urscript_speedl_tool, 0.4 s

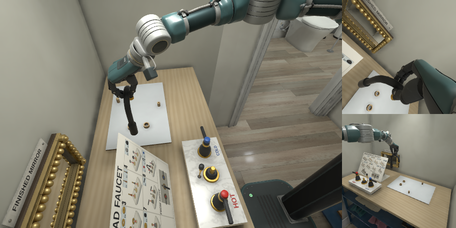R -158 381 448, -5 98 21, -99 -1 -15, 14, tips 15 32 124, 23 62 125, 7 61 125, -10 43 56, -22 42 51. Base. Camera 717, -2 74 68, 100 2 0

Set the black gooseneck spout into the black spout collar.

speedl(in_tool([0.016, -0.029, -0.001, 0.04, 0.00, 0.15]), a=5)
rq_move(255)
set_thumb([0.000, 0.000, 0.000])
set_index([0.000, 0.000, 0.000])
set_middle([0.000, 0.000, 0.000])
set_ring([0.000, 0.000, 0.000])
set_little([0.000, 0.000, 0.000])
set_base([0.000, 0.001, 0.001])
